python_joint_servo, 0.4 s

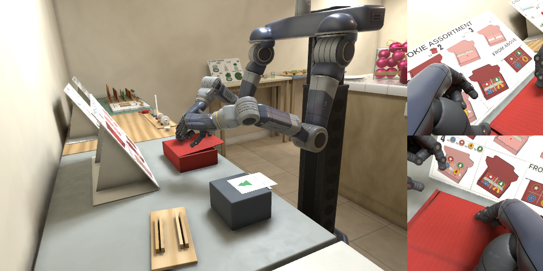R joints 17 25 -40 104 15 -76 38, 515 -28 85, 5 41 -91, 100 -1 5, 96, tips 16 -10 123, 21 102 125, 4 106 126, -12 107 122, -28 104 102. L joints 8 24 -3 90 52 -60 -37, 598 91 117, 36 -46 -82, -72 42 -55, 25, tips 15 -19 124, 15 -75 125, 6 -43 74, -10 -40 66, -22 -39 59. Torso joints 567. Base. Camera 866 901 397, -36 -88 -30, -91 40 -6
right.servo_j([0.297, 0.430, -0.704, 1.817, 0.268, -1.330, 0.669])
right.gripper.move(0.096)
right.move_thumb(0.016, -0.010, 0.123)
right.move_index(0.021, 0.102, 0.125)
right.move_middle(0.004, 0.106, 0.126)
right.move_ring(-0.012, 0.107, 0.122)
right.move_little(-0.028, 0.104, 0.102)
left.servo_j([0.137, 0.414, -0.059, 1.563, 0.899, -1.054, -0.649])
left.gripper.move(0.025)
left.move_thumb(0.015, -0.019, 0.124)
left.move_index(0.015, -0.075, 0.125)
left.move_middle(0.006, -0.043, 0.074)
left.move_ring(-0.010, -0.040, 0.066)
left.move_little(-0.022, -0.039, 0.059)
torso.move(0.567)
base.move(0.000, 0.000, 0.000)

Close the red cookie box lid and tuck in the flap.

right.servo_j([0.299, 0.420, -0.706, 1.817, 0.260, -1.320, 0.667])
right.move_thumb(0.016, -0.008, 0.123)
right.move_index(0.021, 0.106, 0.124)
right.move_ring(-0.013, 0.106, 0.121)
left.servo_j([0.153, 0.609, -0.122, 1.373, 0.934, -1.205, -0.852])
left.move_ring(-0.010, -0.041, 0.066)
left.move_little(-0.021, -0.039, 0.059)
